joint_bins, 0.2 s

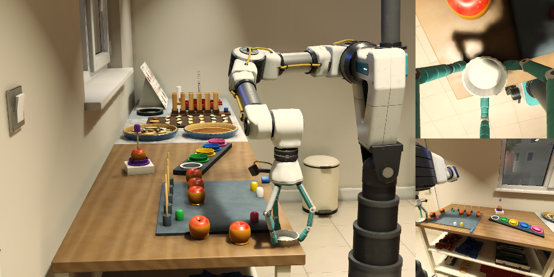R joints 95 -16 -109 81 -84 71 52, 336 266 820, 0 0 -100, -73 -68 0, 66, tips 0 -39 199, 34 20 200, -34 20 200. Torso joints 334. Base. Camera 571 1597 1379, -3 -98 -22, -100 3 -1

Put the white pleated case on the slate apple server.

136 136 135 137 133 133 126 75 128 128 128 128 128 128 128 128 128 128 128 128 128
